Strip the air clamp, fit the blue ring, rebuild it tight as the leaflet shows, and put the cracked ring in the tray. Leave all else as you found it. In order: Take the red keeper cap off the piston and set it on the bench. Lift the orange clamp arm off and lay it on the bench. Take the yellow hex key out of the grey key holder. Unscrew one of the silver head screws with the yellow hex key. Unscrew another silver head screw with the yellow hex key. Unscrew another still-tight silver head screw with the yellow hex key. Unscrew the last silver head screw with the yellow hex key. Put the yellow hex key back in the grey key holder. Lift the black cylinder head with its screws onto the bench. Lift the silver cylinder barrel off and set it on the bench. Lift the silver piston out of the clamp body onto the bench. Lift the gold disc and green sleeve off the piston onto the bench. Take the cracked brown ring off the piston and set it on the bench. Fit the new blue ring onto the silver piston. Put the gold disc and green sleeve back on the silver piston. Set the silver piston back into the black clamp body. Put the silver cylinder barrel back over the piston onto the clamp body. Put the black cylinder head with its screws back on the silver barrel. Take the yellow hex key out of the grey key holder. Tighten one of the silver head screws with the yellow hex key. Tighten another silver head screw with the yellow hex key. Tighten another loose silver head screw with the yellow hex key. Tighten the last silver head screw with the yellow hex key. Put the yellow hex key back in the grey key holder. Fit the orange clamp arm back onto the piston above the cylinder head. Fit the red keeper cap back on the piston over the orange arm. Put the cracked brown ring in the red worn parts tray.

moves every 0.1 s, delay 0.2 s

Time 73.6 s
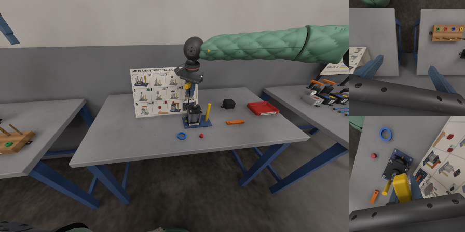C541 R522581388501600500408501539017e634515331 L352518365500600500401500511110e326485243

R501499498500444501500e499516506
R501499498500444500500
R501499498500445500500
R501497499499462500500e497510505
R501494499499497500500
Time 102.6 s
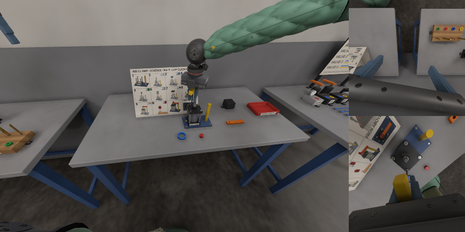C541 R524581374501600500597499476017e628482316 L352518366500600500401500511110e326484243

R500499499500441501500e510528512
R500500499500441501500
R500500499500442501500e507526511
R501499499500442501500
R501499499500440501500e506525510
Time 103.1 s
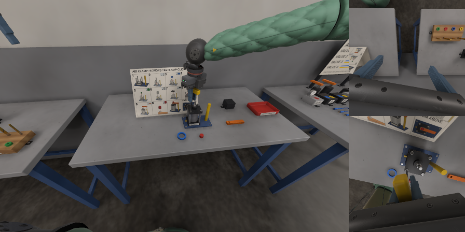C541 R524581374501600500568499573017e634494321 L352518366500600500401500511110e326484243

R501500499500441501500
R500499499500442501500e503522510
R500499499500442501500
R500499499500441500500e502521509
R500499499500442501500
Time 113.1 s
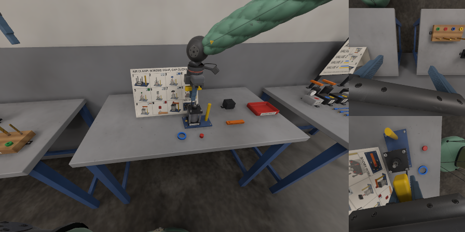C541 R524579374500600500510500401017e615463309 L352518366500600500401500511110e326484243

R501502499e494502506
Re494502506
hold
hold
R501500499500484500500
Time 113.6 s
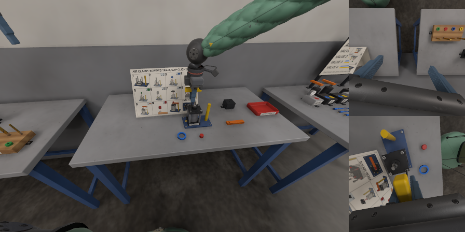C541 R524581374500600500510500400017e614463309 L352518366500600500401500511110e326484243

R501500499500460501500
R501500499500444501500
R501500499500439501500e522534518
R501500499500438501500
R500500499500439500500
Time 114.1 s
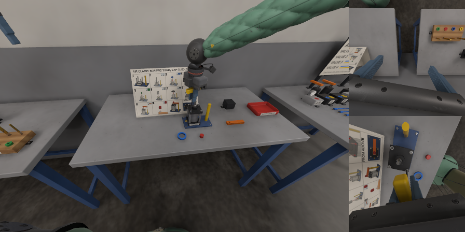C541 R524581374500600500571500430017e623474313 L352518366500600500401500511110e326484243

R500500499500441500500e512530515
R500500499500440500500
R501500499500440501500e512529512
R501500499500441501500
R501500499500442501500e508527512
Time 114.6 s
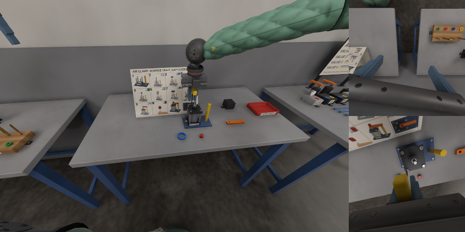C541 R524580374501600500595499531017e631487318 L352518366500600500401500511110e326484243

R500500499500442501500
R500500499500442501500e506525511
R500500499500441501500
R501500498500441501500e504523509
R501500498500441501500
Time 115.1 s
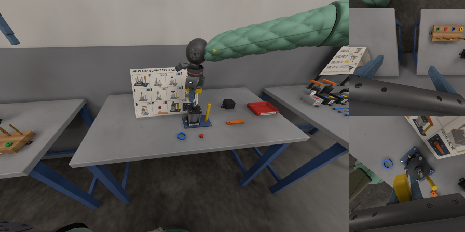C541 R524581374501600500519500598017e636499322 L352518366500600500401500511110e326485243

R501500498500442501500e503521508
R500500499500441500500
R500500499500442500500
R501500499500442500500e501521508
R501500499499443501500
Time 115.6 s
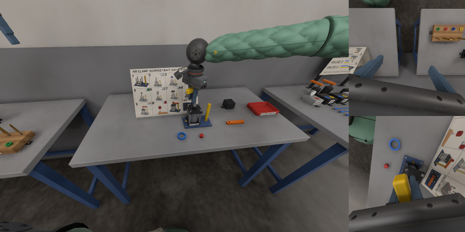C541 R524580374501600501423500563017e639509325 L352518366500600500401500511110e326485243

R501500499500444501500e500518507
R501500498500444500500
R501500498500444500500e499516507
R501500499500443500500
R501498499500456500500
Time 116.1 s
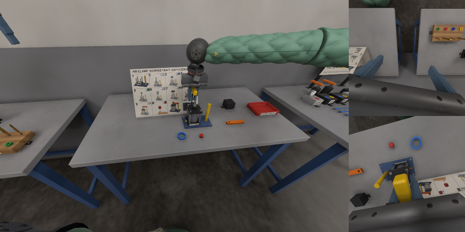C541 R524580373500600500406500467017e641517327 L352518366500600500401500511110e326485243

R501494499500486500500e497502503
R501491499500517500500e497492500
R503492498500541500500e496489499
R505496499500554500500e498488497
R507498500500558500500e497487497
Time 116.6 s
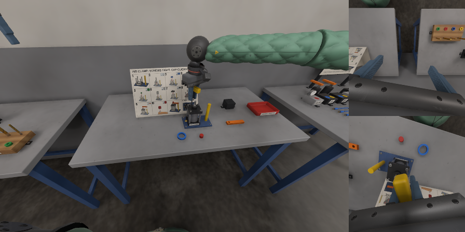C541 R524578373500600500409500459017e641516326 L352518365500600500401500511110e326485243

R506498500500558501500e498486496
R506498499500559501500
R506498499500558500500
R506498499500557500500e496486497
R506498500500557500500e495484496
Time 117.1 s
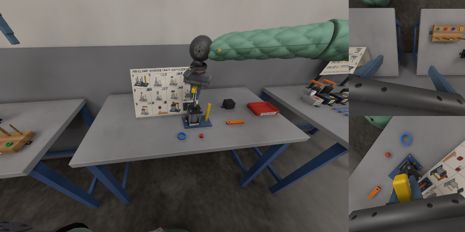C541 R527578374500600500427500568017e642509322 L352518365500600500401500511110e326485243

R506497500501558500500e495484496
R506498499500558500500e494486497
R506498499500559500500e494484496
R506499500500559500500e493484496
R506499500501559500500e493484496
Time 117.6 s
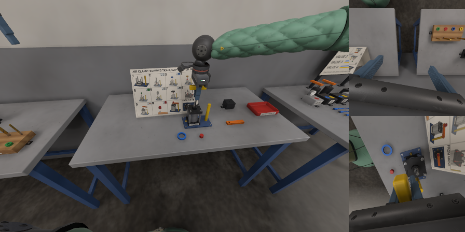C541 R530578374500600500525500597017e641499318 L352518366500600500401500511110e326484243

R506498500500559500500e492483496
R507498499500559500500e492482495
R507499499500557500500e491483496
R506499500501559500500e489481495
R506499500501559500500e487480495
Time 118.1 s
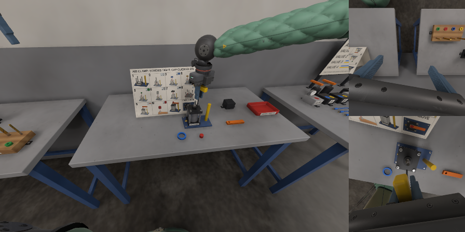C541 R533578375500600500593500536017e639489314 L352518366500600500401500511110e326485243

R506500499500559500500e486479495
R506500499500559500500e485479496
R506499499500558500500e484478495
R507499499500558500500e482477494
R507499499500558500500e480477494
